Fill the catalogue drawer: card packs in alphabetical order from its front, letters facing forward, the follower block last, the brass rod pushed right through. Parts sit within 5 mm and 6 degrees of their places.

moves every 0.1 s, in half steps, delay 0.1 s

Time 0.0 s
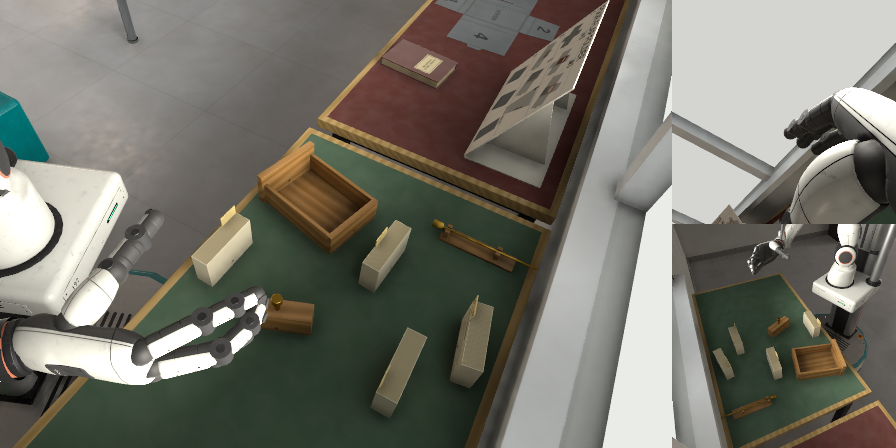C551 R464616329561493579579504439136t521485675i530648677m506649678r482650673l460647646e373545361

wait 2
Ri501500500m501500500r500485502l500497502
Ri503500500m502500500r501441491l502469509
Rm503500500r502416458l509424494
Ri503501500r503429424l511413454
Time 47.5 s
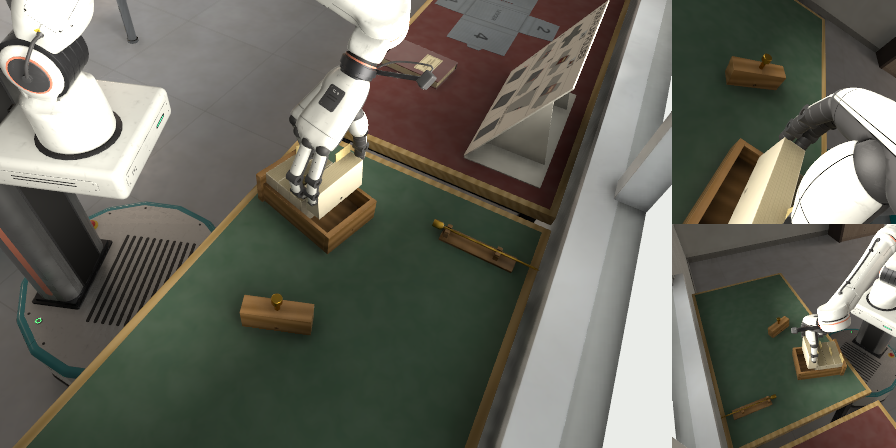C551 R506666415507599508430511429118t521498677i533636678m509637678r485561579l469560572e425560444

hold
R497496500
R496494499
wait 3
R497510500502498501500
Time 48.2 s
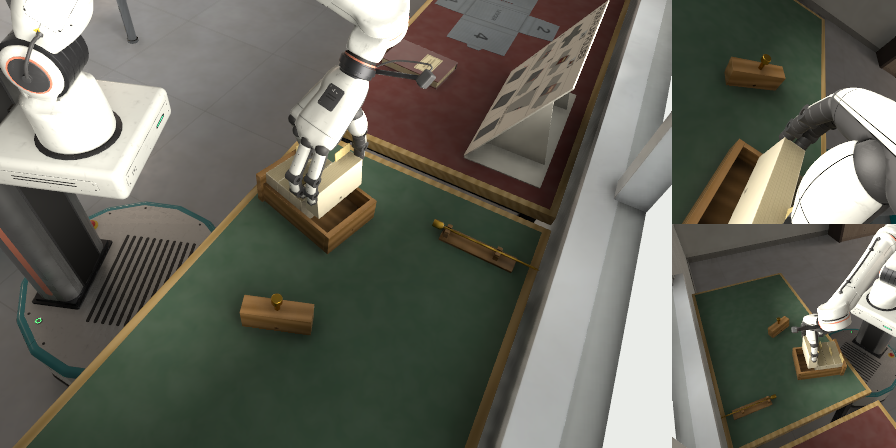C551 R505665415507599508430511429118t521498677i533636678m509637678r485561579l469560572e424560444

R494522501503498502500
R491518496
R489510492
R491510496
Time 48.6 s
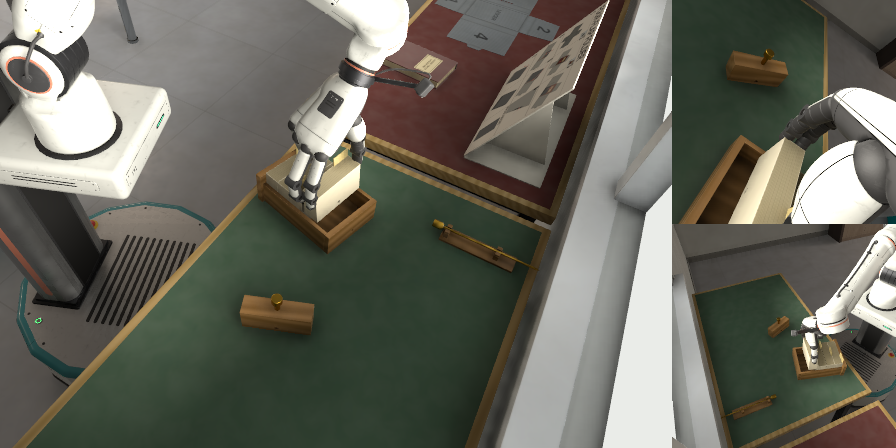C551 R505669414506599509431511429118t521498677i533636678m509637678r485561579l469560572e425561443

R497518500499500502500
R501526506494500505500
R506528509490500510500
R504528511490500510500
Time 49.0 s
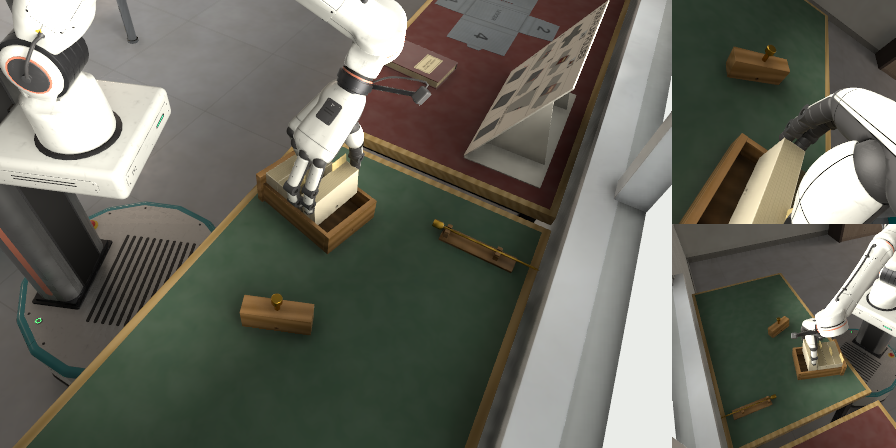C551 R504673415505600508430509429118t521497677i533636678m509636678r485561579l469560572e427562443

R503528510491500508500
R498520509
R495512506
R495504504
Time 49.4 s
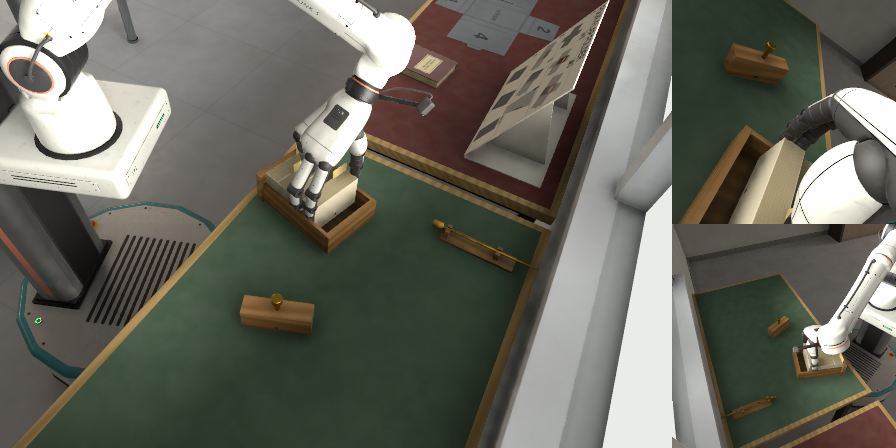C551 R505680416498600502430500429118t521497677i533636678m509636678r485561579l469560572e433567445

R497502500
R497504500
R497506500
R497504500
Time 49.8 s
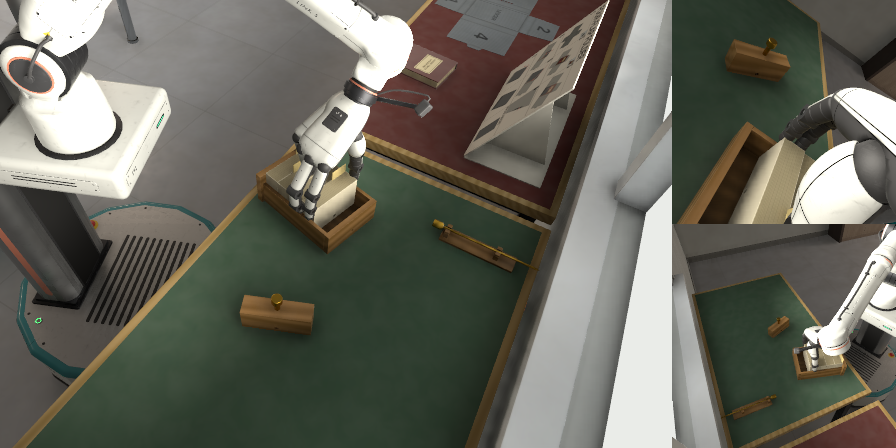C551 R504681417499600502430500428118t522497677i533636678m509636678r485561579l469560572e433568446

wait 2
Rt500519502i500490502m500492500
Rt500506501i500497501m500497500
R497496500t500499500i500501500m500501500
R497494500t500499500m500501500
R497492500t500499500i500501500m500502500
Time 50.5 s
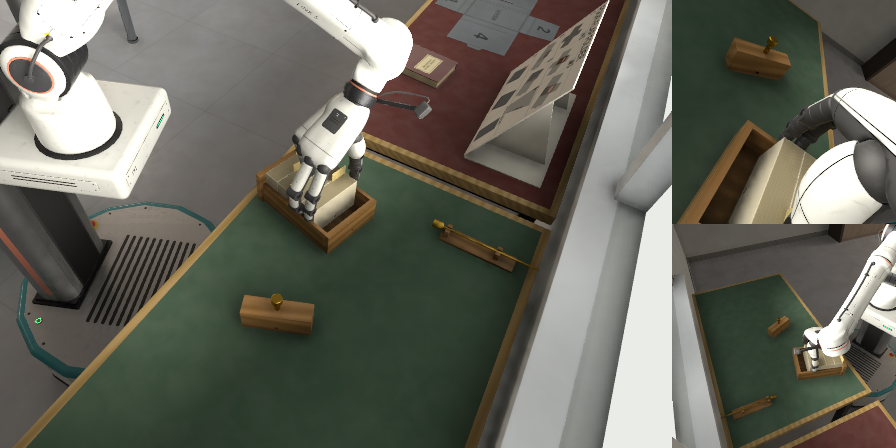C551 R504682417498600502430500428121t522495677i534637678m509637678r485561579l469560572e434568446

R498486499t499499500i500502500m500502500
R498470499t499495500i499503501m500506500r500499502l500499502
R498454499t499491499i499505501m500509500
R498442499t500494499r500497509l501497507
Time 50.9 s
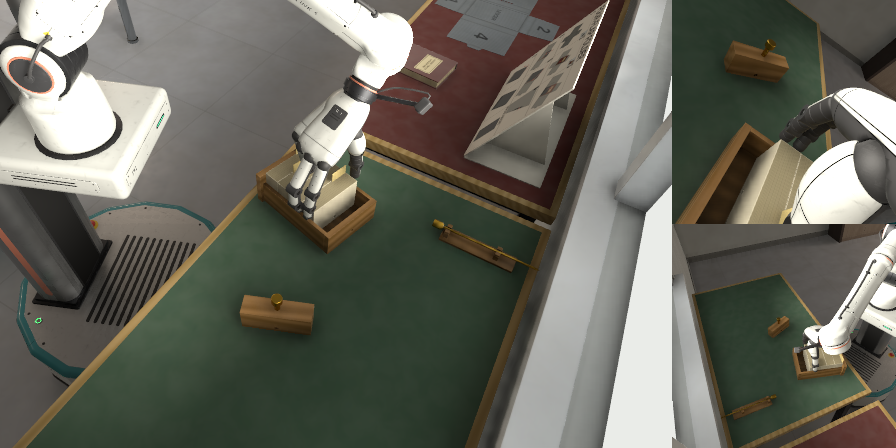C551 R504679417498600502430500428127t521492677i534640678m509641678r485561579l469559572e432567446

R498444499i500505499r500498506l502496506
R498466499r501496506l501498507
R497490500r501498505l501499505
R498500499l500501504
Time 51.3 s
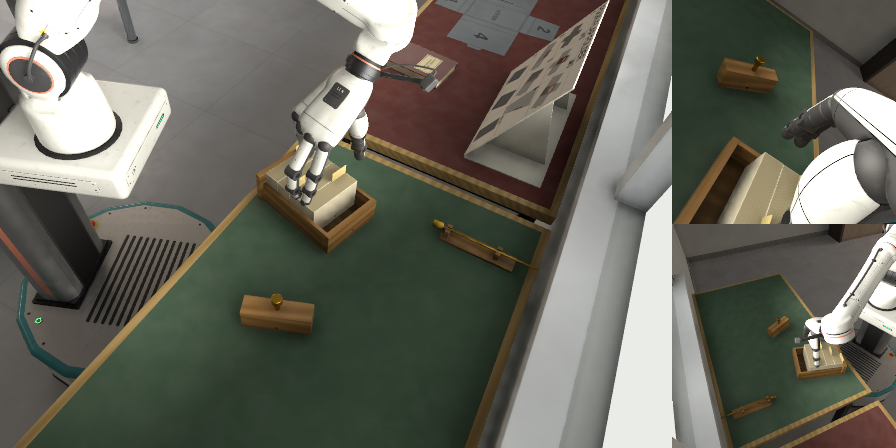C551 R504668417499600502430501428136t521486676i533647678m509648678r486557587l469555579e429563446

Rr500500503l501500503
hold
Ri498500500m499490500
Rt500499500i495501500m497458492r499501501
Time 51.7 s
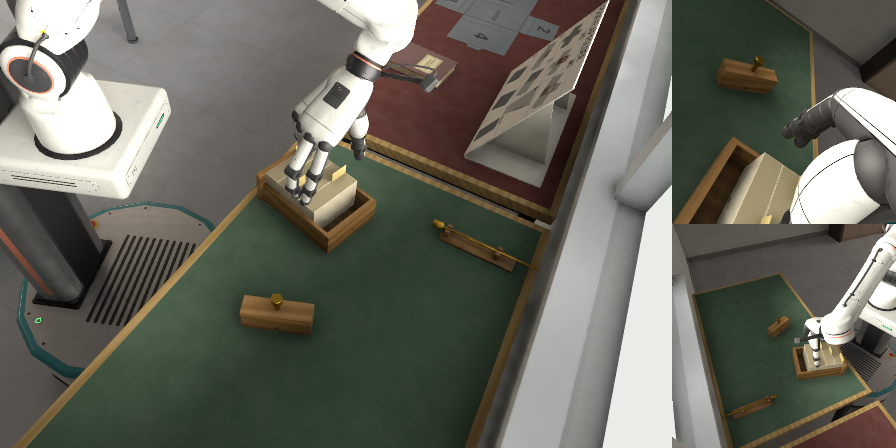C551 R504668417499600502430500428136t521486676i533647677m509648678r486556592l470556584e429564446

Ri491501499m498426463
Rt500499500i490501499m500430441r500501501
Rt500499500m501459440r500501501
Rm501487469
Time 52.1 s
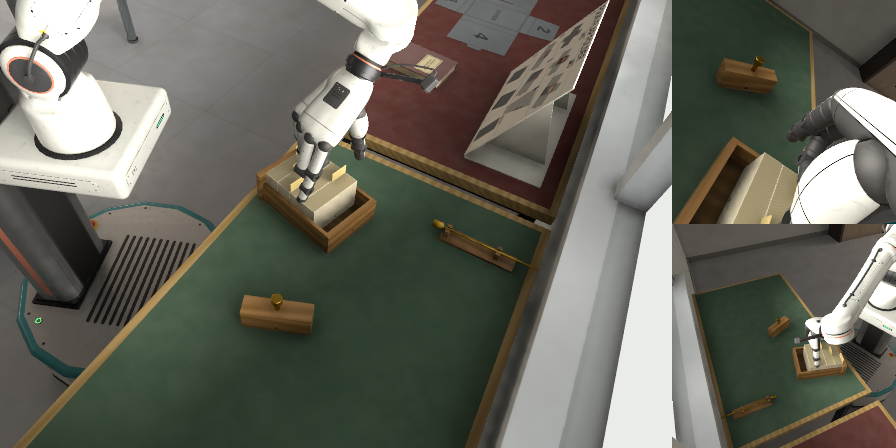C551 R504668417499600502430500428101t521485675i523647677m507568631r486557593l470556584e429564446

Rm501496490
Rm501500494
R497498498t500505502i500498501
R491496486498506493500t500511502i500492502
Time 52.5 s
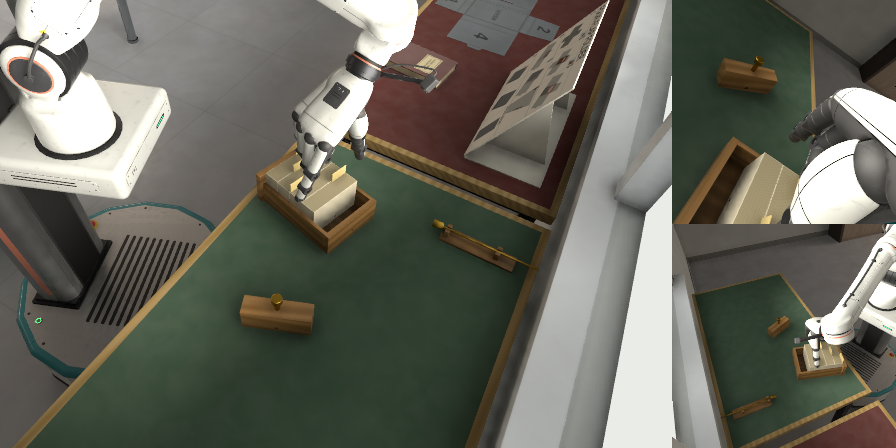C551 R504668417498600502430500428099t521484675i521648676m509561608r486557593l470556584e429564446

R485494471497512488500t500513501i500489502
R478492453496520482500t500512500i500489500
R472492441494526478500t500509499i500495498
R469490436493528477500t500511500
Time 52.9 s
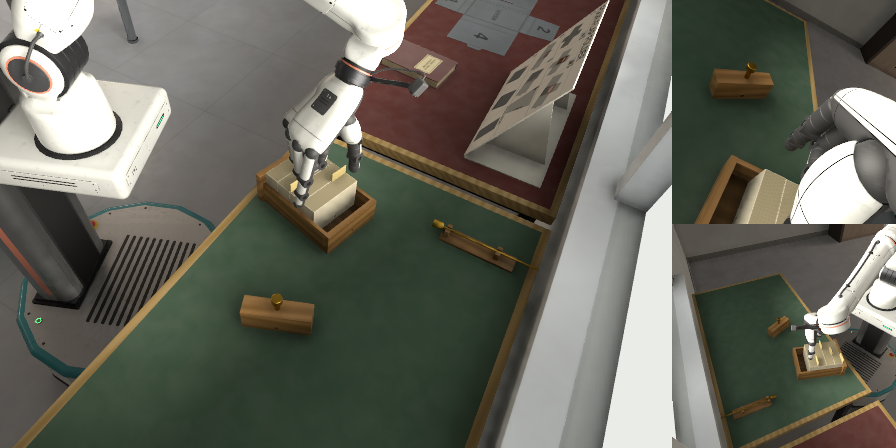C551 R501667409509600498423506437076t522500677i521632680m509562606r486557593l470556584e425560443

R470490437493526477500t500512500i500495499
R470492434493528477500t500513500i500489500
R470492434493528477500t500511500i500487500
R469496431492530484500t500510500i500488500
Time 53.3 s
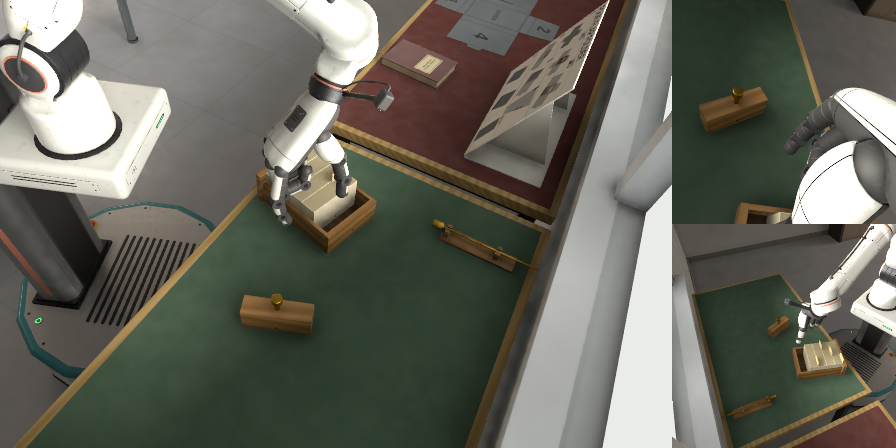C551 R496666394526596489413519454057t522514677i521623678m509562606r486557593l470556584e415555439

R470500427493534492500t500510500i500488500
R473508424493536502500t500509500i500488500
R476512426495534514500t500508500i500488500
R479516429495532519500t500509500i500488500
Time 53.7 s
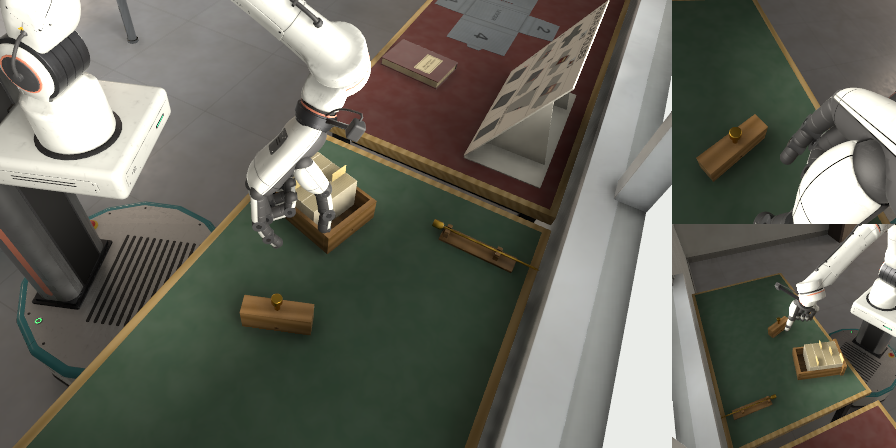C551 R490666377525594478405520476038t522526677i522608678m509562606r486557593l470556584e414555434

R480516427495534519500t500504500i500499500
R481518430497532518500t500505499i500494499m500500499r500500499l500500499
R481516435497530518500t500501500i500498500m499500500r500500501l500500501
R484512448496524515500t500503500i500496500r500500501
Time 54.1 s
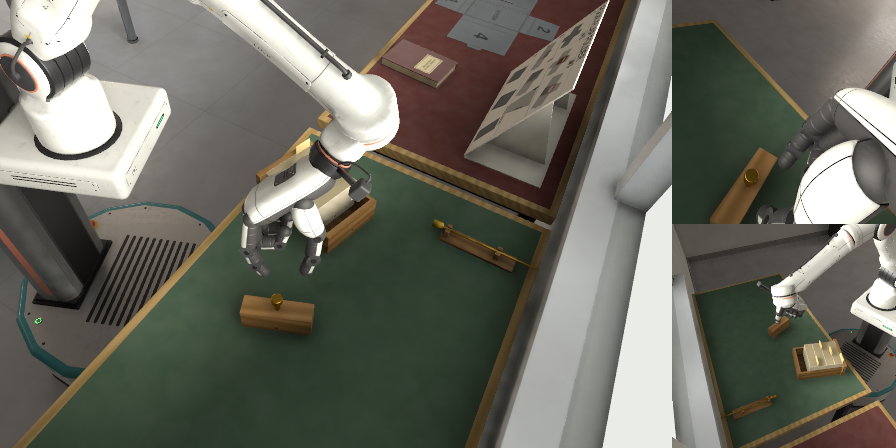C551 R485670361506596473400506500027t522533676i522600678m509562605r486557593l470556584e426565424

R490508464496516509500t500502500l500500501
R493504482498508503500t501512498i501488498m500500497r500501497l500500497
Rt500502500i500498500m501500500r500500499l500500499
R499498502t500510498i500490498m501500498r500500497l501500498
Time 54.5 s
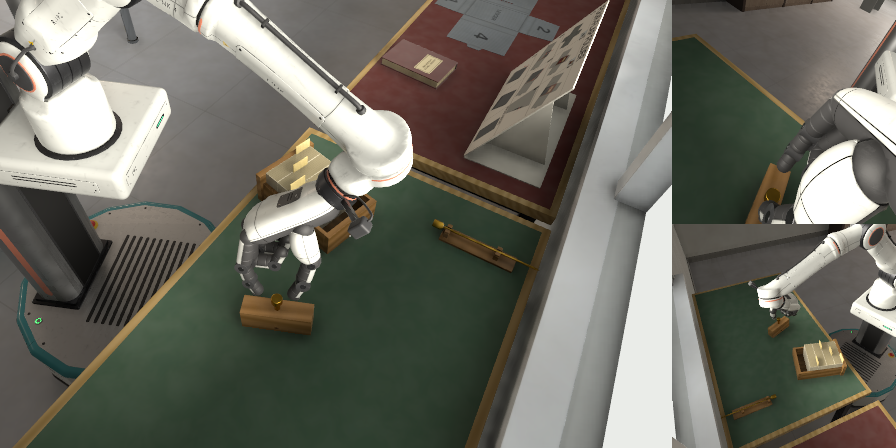C551 R482672354497596471401500512017t522540676i522594677m508562603r486558593l469556584e432573417

Rt499495501i499505501m500500502r500500502l501500501
hold
Rr500500502
R499498502
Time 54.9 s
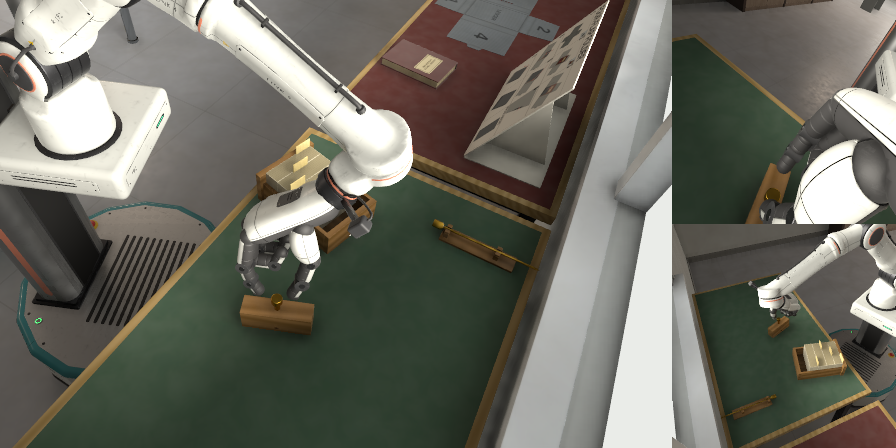C551 R482672354497596471401500511021t521537676i522596678m509562605r486557594l470556584e432573418

hold
hold
R498516503
R498532503
R498538503502502501500
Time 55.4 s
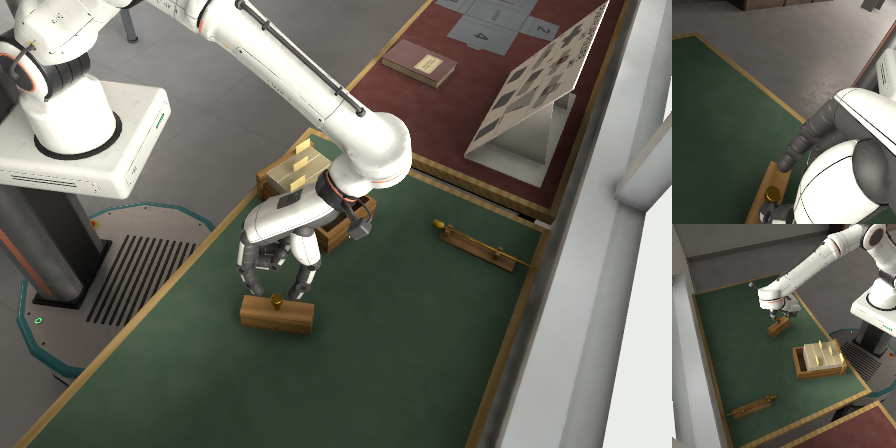C551 R482674355497596471401500511022t521536676i522597678m509562605r486557594l470556584e432573417

R497532500
R497518500
hold
hold
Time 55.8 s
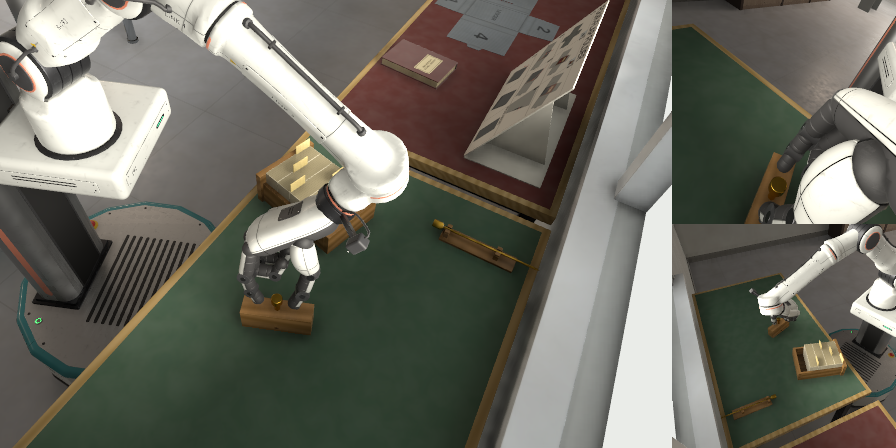C551 R482680355496596472401500512022t521536676i522597678m509562605r486557594l470556584e434576416

hold
R500496500t500503500i499498500
R498494499t500505500i499496500
R498496499t500505500i499495500
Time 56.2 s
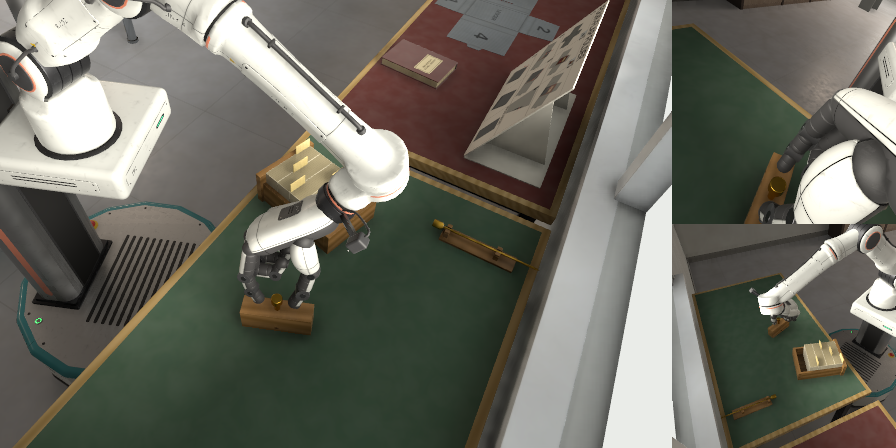C551 R482680355496596472401500512021t521537676i521597678m509562605r486557594l470556584e434576416

Rt500504500i500495500
Rt500504500i500494500
Ri501494500
Rt500503500i501494500
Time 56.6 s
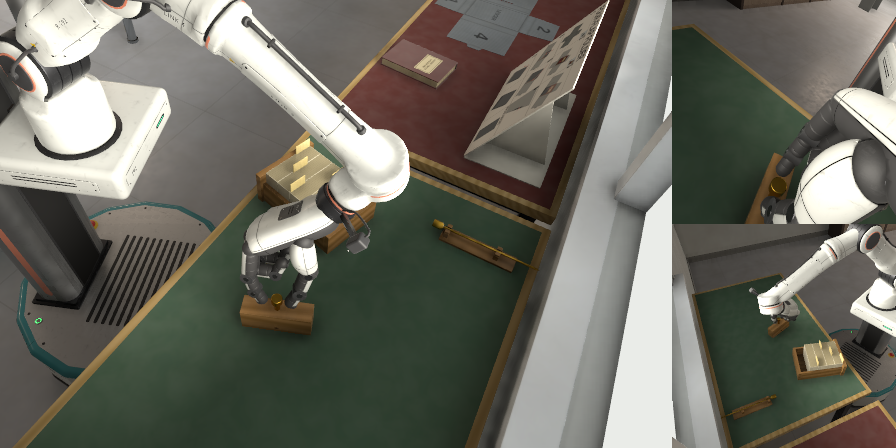C551 R482680355496596472401500512012t521543676i521591678m509561605r486557594l470556584e434576416

Rt500504500i501494500
Ri501494500
Rt500504500i500494500
Ri500496498
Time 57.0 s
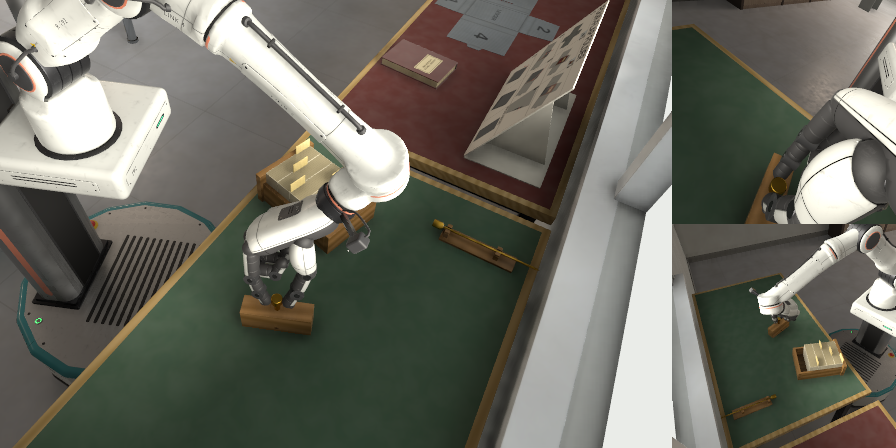C551 R482680355496596472401500512006t522546677i523585679m509561605r486557594l470556584e434576416

Rt501511497i502488496m500500497r500500497l500500498
Rt501519494i503481493m500500495r500500496l500500496
Rt502522492i504479492r500500496l501501496
Rt502522493i504478492m500500495r500500496l501501496
R499494502m500500496r500500496l501501496
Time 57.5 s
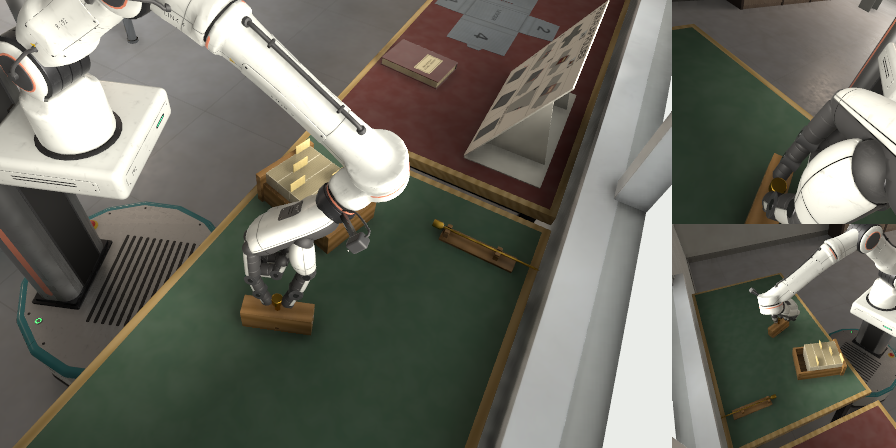C551 R482680355496596472401500512003t521548676i523583678m509562601r486557590l470556581e434576416

R501474506500498500500t502522493m500500496r500500496
R505454514498492499500i502478492m500500496r500501496l500501497
R515450539500482497500t503522493m500500496r499501496l500501497
R527456563501472498500t504522493m500500496r499501496l500501497
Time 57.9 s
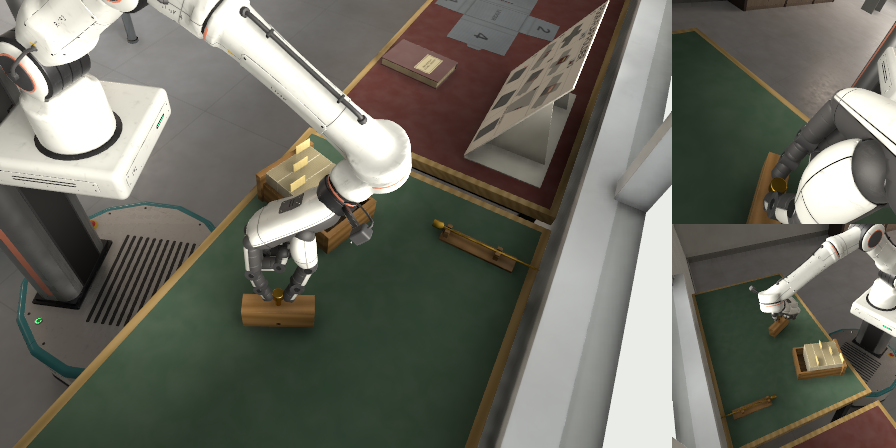C551 R483675356497596471400500509003t521548676i524582678m509562596r486557585l470557577e433573418

R533464575501466498500m500500496r499501497l500501497
R535472577500464497500
R535476577501464498500m500501497r500502498l500501498
R536476578501464498500
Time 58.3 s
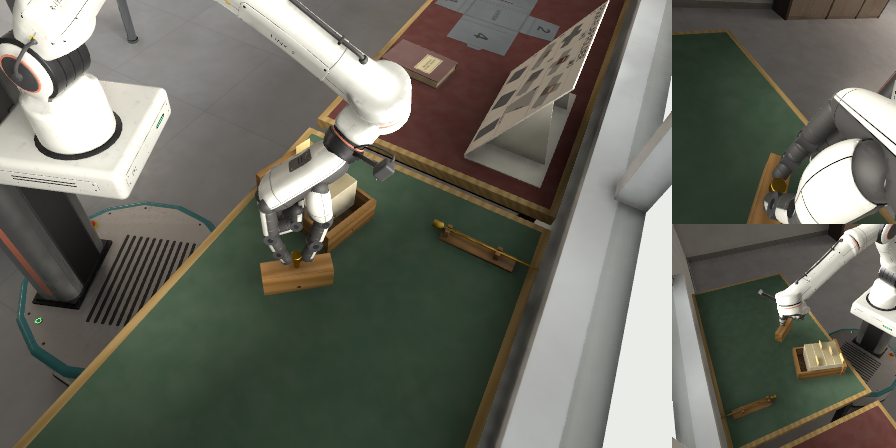C551 R491667371506596472401502485003t521548676i523582678m509562591r486558581l469559573e428565429

R535476577502464497500
R535474577502464497500m500501499r499502499
R537474576502464497500
R537476576502464497500
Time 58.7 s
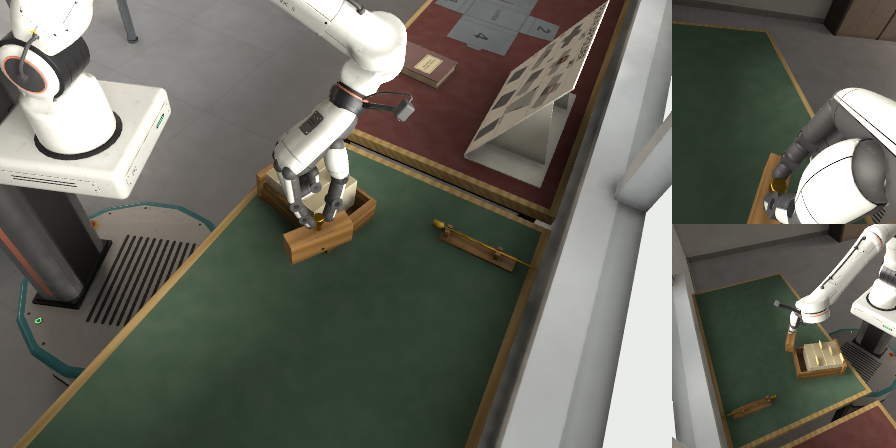C551 R499663388515596476409504458004t521548676i523582678m509563589r486560580l469559572e424560438

R533476573501464496500
R530476566501466496500
R526480555501472498500
R518488536501482498500
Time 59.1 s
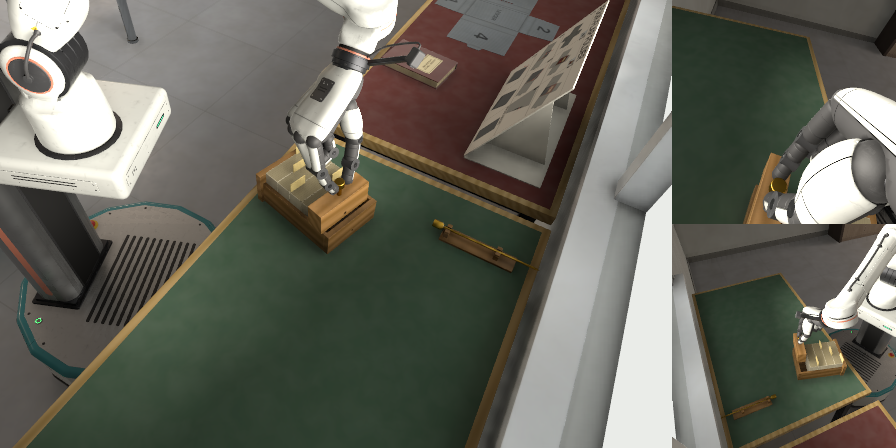C551 R508658405523596481424506435004t521548676i523582678m509564589r485561579l469559572e419557446

R508492519
R499494504501498498500t505522493
hold
hold
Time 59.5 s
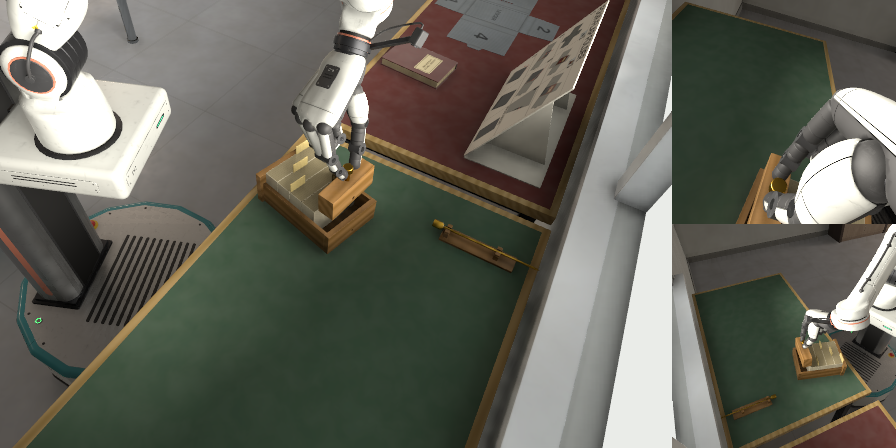C551 R511656410525596484430506429004t521548676i523582678m509564589r485561579l469559572e418556447

hold
R497498498
hold
hold
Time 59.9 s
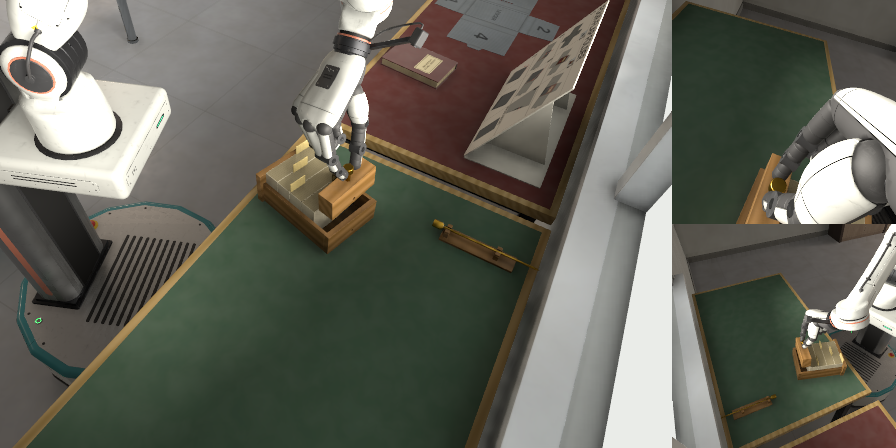C551 R511656410525596484430506429004t522548676i523582678m509564589r485561579l469559572e418556447

hold
R500504497500504503500
R501510496502506504500
R500518497502504504500
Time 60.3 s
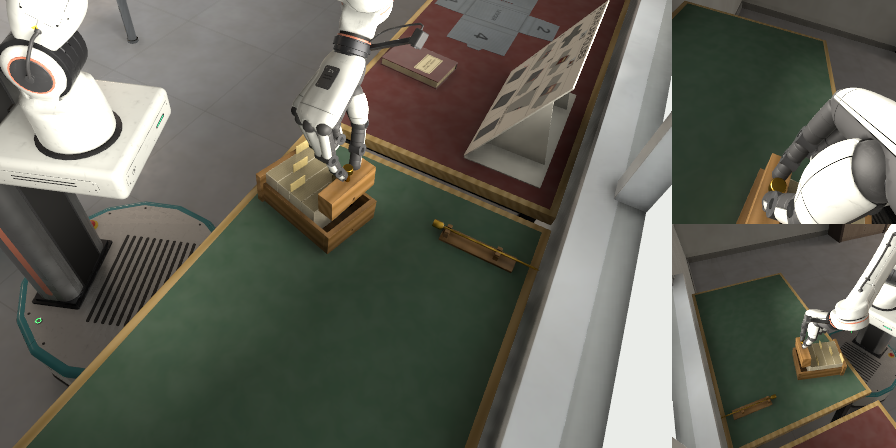C551 R511657410524596484429506430004t522548676i523582678m509564589r485561579l469559572e419557447

R497518500
R492520504
R490518507
R491514506
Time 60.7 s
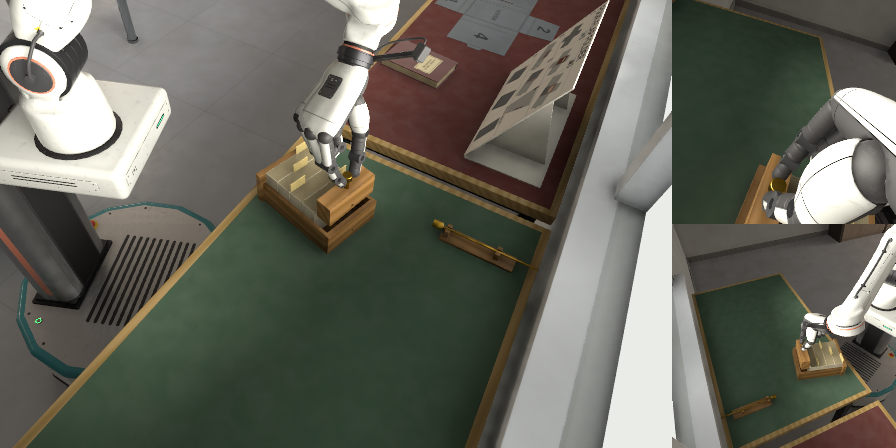C551 R510662410522596484428505431004t522548676i523582678m509564589r485561579l469559572e422558447

R493512502
R496512499
R497510498
R494504495
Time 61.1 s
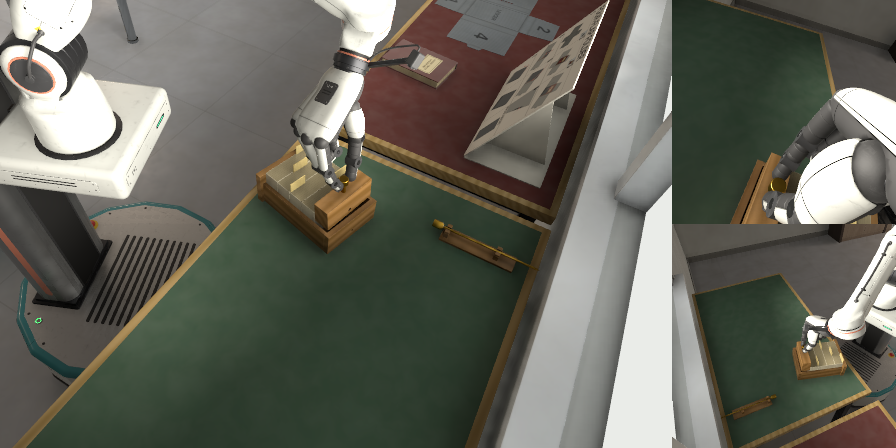C551 R509665411522596484428505431004t522548676i523582678m509564589r485561579l469559572e422558447

R492502494
R494508495
R497518498
R503528502498502503500
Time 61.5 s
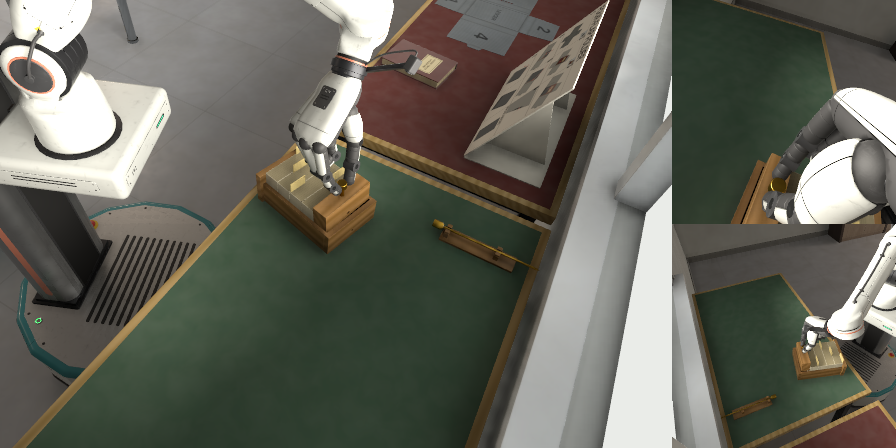C551 R509667410522596484428505431004t522548676i523582678m509564589r485561579l469559572e422559447

R506534505494500505500
R506532505494500505500
R505526504495500504500
R502522501
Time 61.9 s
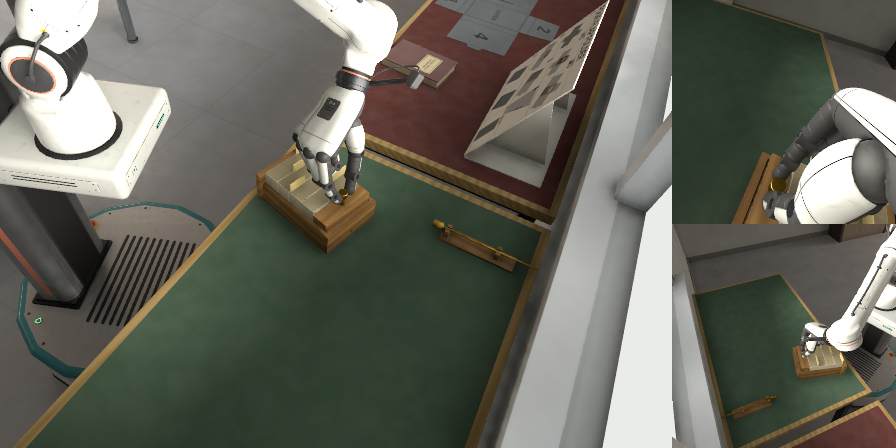C551 R510675410519596481428500431004t522548676i523582678m509564589r485561579l469559572e428563448

R500518500
R498508499
hold
hold
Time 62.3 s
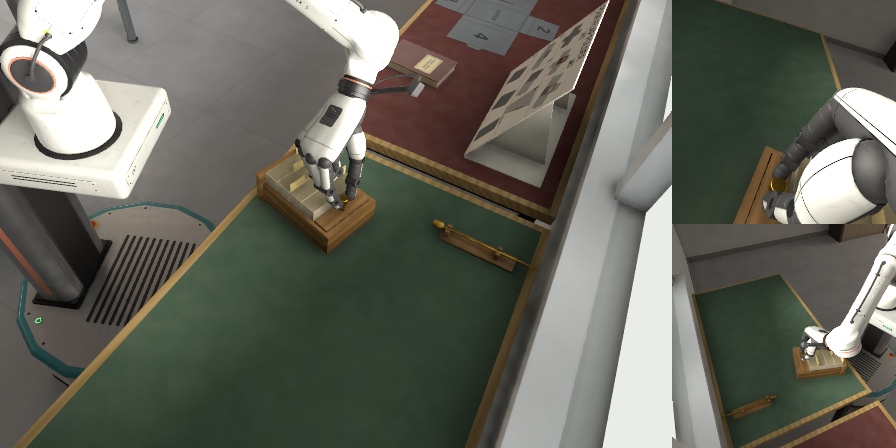C551 R510678410518596479428499431004t522548676i523582678m509564589r485561579l469559572e431565448

Rt503517495i502484495
R498500499t501506498i500494498
Rt500499500i500501500
R498498499t500499500i500501500
R498494499t500498500i500501500
R498488499t500498500i500502500
R497470500t500494500i499506499m500499502r500499502l500499502
R497454500t500490500i499513499m500500503r500500505
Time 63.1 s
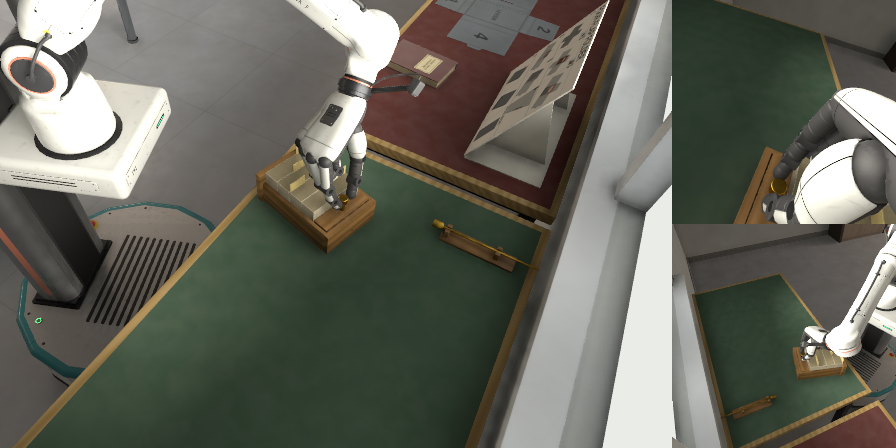C551 R511677410518596480428499431008t522545676i523585679m509564589r485561579l469559572e430565448

R498442499m500498510r500498505l501497507
R498444499t500495500i499507500m500499506r500497509l501498504
R498464499m500499510l501498508
Rm500500507r500501505
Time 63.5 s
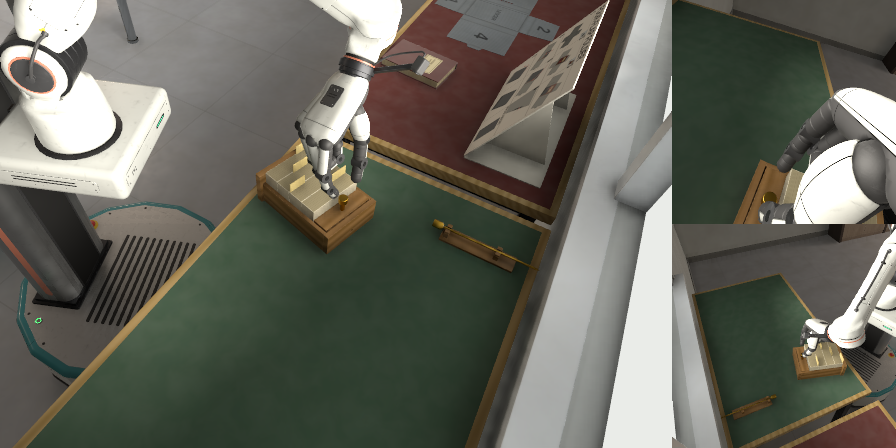C551 R510666411518596480428499431023t521536677i522598678m509562597r485559586l469556578e426561448

Rm500500507r500500503l501499505
Rr500500503
R500496500m499500502r500499502l501500502
R517488501498496499500r500499502
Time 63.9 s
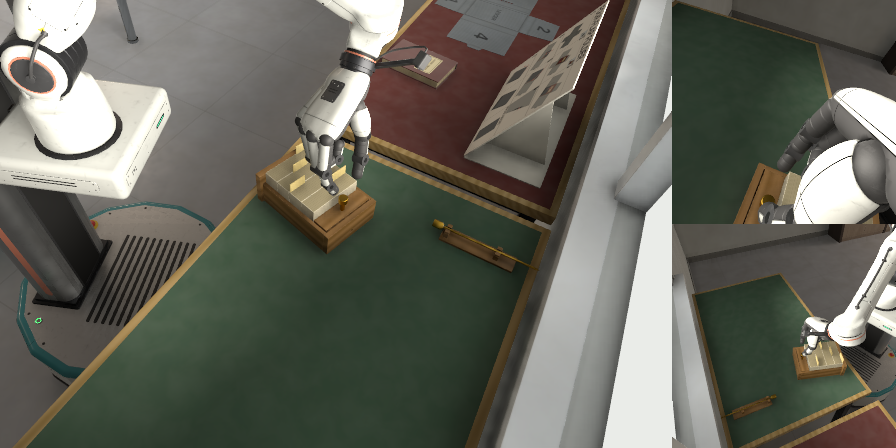C551 R510665410518596480428499431023t521535677i522598678m509562604r486558592l469555583e426561448

R538482499497492498500
R563472500496490495500
R577466501496486492500
R587460501496484492500
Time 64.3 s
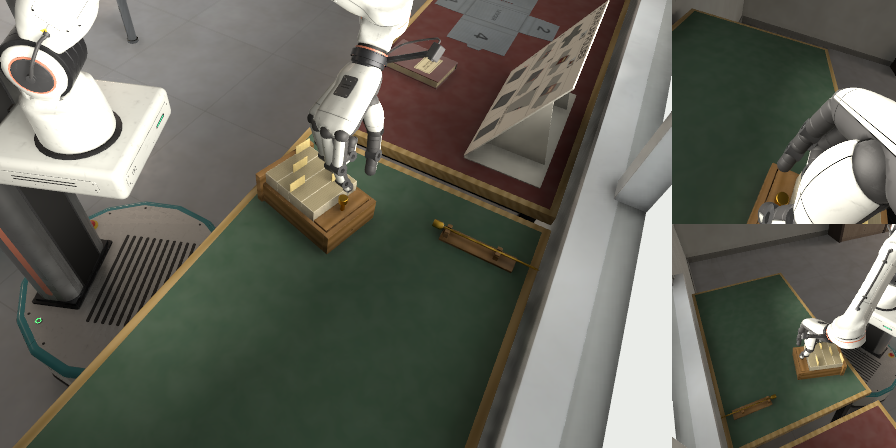C551 R519661410521596479431499427023t521535677i522598678m509561605r486557594l470555585e429563449

R588460500496484492500
R590460501494482491500
R590460501496482489500
R589460502496482489500
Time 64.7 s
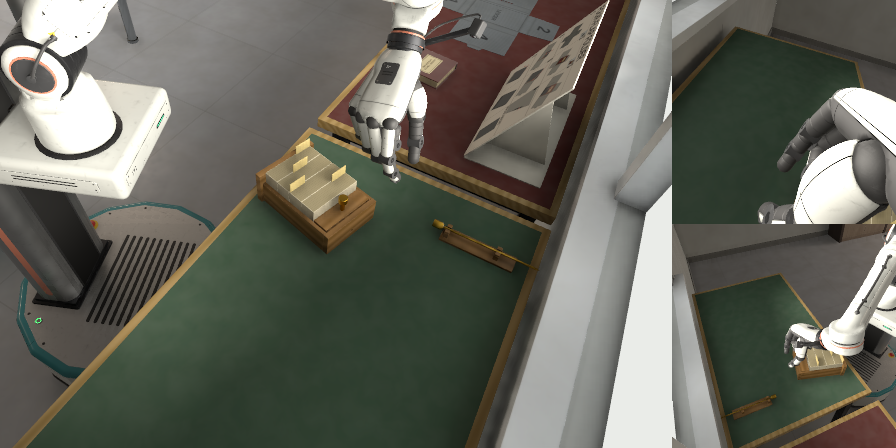C551 R539653410527594479440499420023t521535677i522598678m508561605r486557594l470555585e437571450

R583464500494484491500
R566470500494488491500
R544480498496492492500
R520488500499494494500
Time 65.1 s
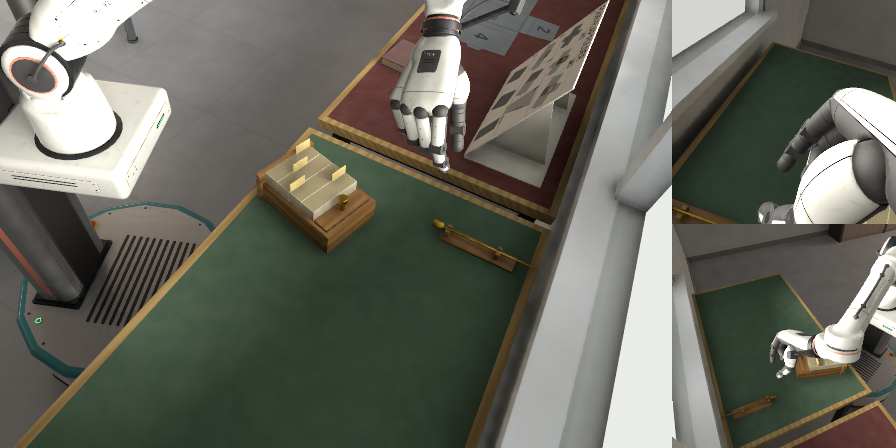C551 R557645411534592479449499414023t521535677i522598678m508561605r486557594l470555585e445580451

R506494499
hold
hold
hold
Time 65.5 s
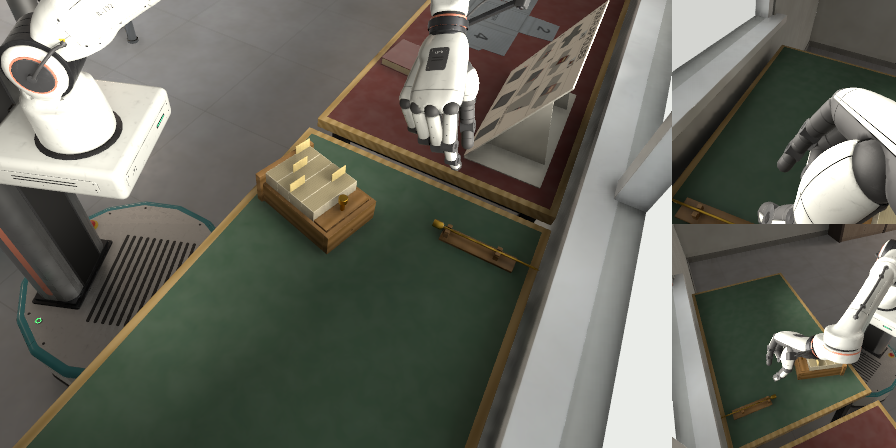C551 R560644411536591480451500413023t521535677i522598678m508561605r486557594l470555585e445581451

R497504500e500506500
R497516500e500518500
R498530499e500532500
R497540498e500540500
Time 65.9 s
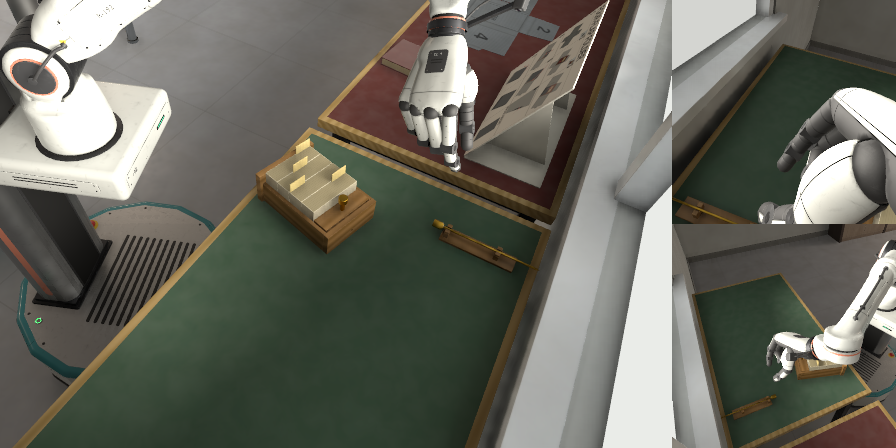C551 R560646411537591480452500413023t521535677i522598678m508561605r486557594l470555585e445583451

R497548498e500544500
R498546499e502544501
R497542500e502544501
R497540500e502544501
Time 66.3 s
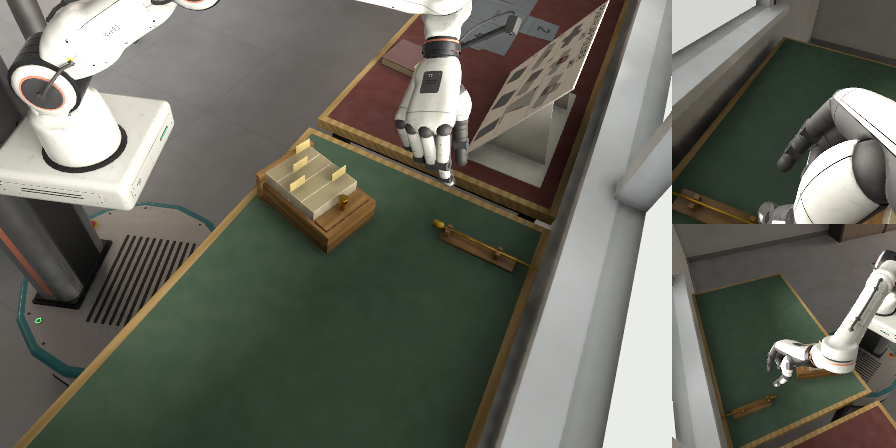C551 R560656411537591480451500413023t521535677i522598678m508561605r486557594l470555585e445592451

R498538499e500542500
R498536499e502542501
R498536499e500542500
R498536499e500540500
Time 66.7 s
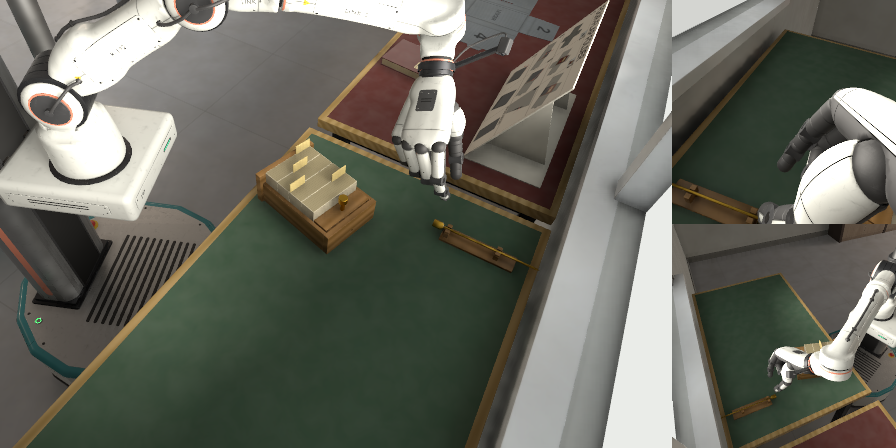C551 R560665411537591480451500413023t521535677i522598678m508561605r486557594l470555585e445601451

R497538498e500542500
R497540498e500544500
R497540500e502544501
R497538500e502542501
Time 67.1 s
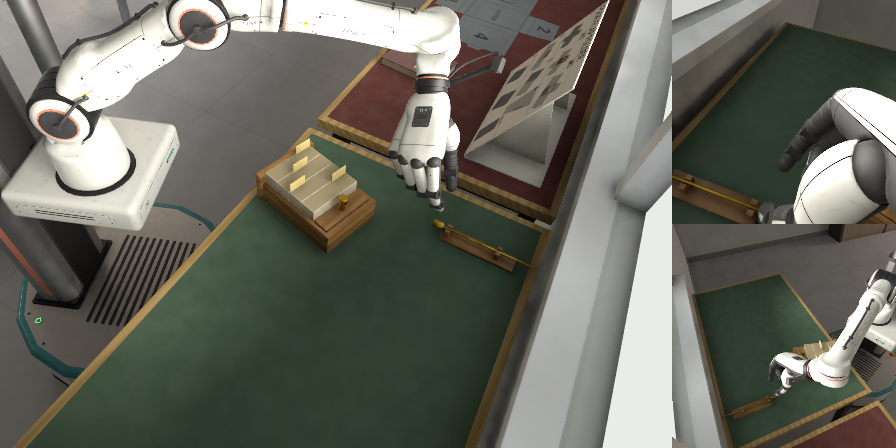C551 R560674411537591480451500413023t521535677i522598678m508561605r486557594l470555585e445610451

R498538499e502542501
R498534499e502542501
R498524499e500540500
R497510500e500526500
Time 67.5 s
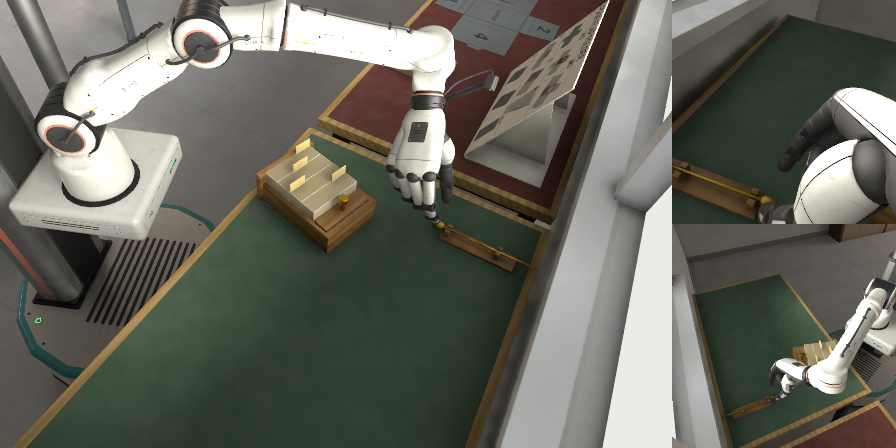C551 R560683411537591480451500413023t521535677i522598678m508561605r486557594l470555585e445619451

hold
R498498499
hold
hold
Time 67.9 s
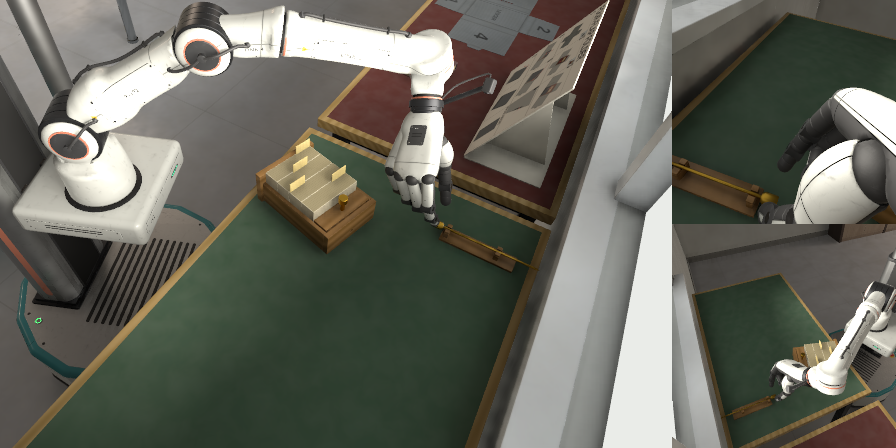C551 R560684411537591480452500413023t521535677i522598678m508561605r486557594l470555585e445622451

R498500499
R500514497
R501530496
R502536497
